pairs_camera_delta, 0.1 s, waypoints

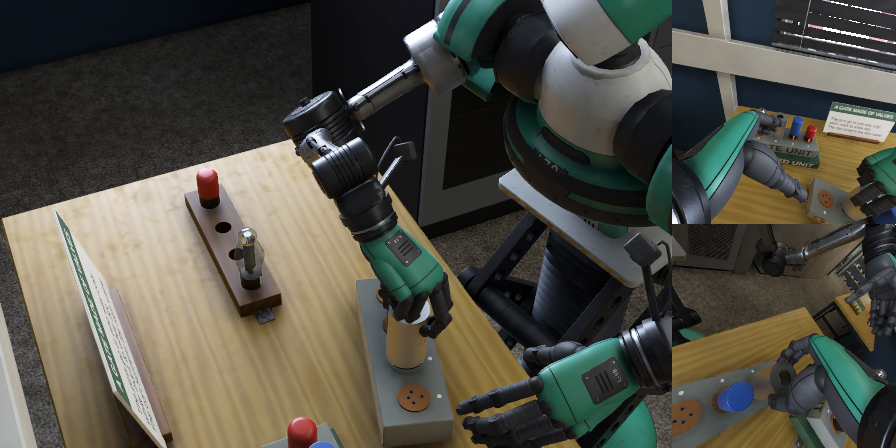R 98 115 1230, -1 74 68, 78 43 -45, 46, tips 14 11 124, 24 72 125, 6 73 125, -10 43 56, -22 42 51. L 176 167 1014, -58 18 80, 68 -43 59, 96, tips 15 12 123, 21 -106 124, 4 -106 125, -13 -107 122, -28 -104 102. Base. Camera 1080, 0 -72 -69

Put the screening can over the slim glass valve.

R: position x=+1 y=+2 z=+3 rotation rx=+0.3 ry=+0.7 rz=-0.5 grip=-14 thumb thumb_x=+2 thumb_y=+19 thumb_z=-2 index index_x=-1 index_y=-9 index_z=-2 middle middle_x=+0 middle_y=-10 middle_z=-3 ring ring_x=+0 ring_y=-1 ring_z=+1 little little_x=+0 little_y=+0 little_z=+0 | L: position x=-1 y=-1 z=+0 | base forward=+0 left=+1 turn_left=+0.0
